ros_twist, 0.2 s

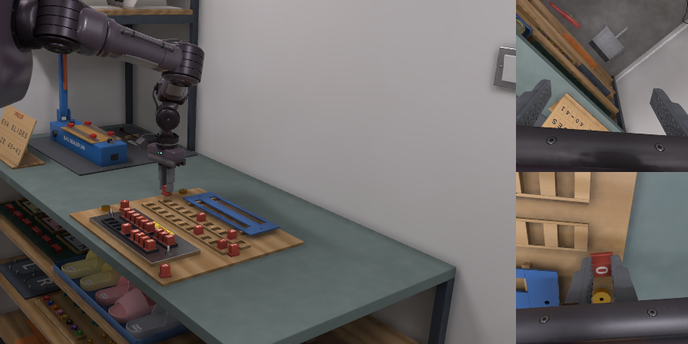R 506 -340 44, 0 0 -100, 55 83 0, 19. L 443 320 364, 0 0 -100, 0 100 0, 110. Base. Camera -1256 -801 683, 95 10 -31, 13 -99 5

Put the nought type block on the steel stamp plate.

right_twist: {linear: {x: -0.038, y: 0.007, z: 0.129}, angular: {x: 0.00, y: 0.00, z: 0.27}}
right_gripper: {position: 0.000}
left_twist: {linear: {x: 0.000, y: 0.000, z: 0.000}, angular: {x: 0.00, y: 0.00, z: 0.00}}
left_gripper: {position: 0.110}
cmd_vel: {linear: {x: 0.000, y: 0.000}, angular: {z: 0.00}}
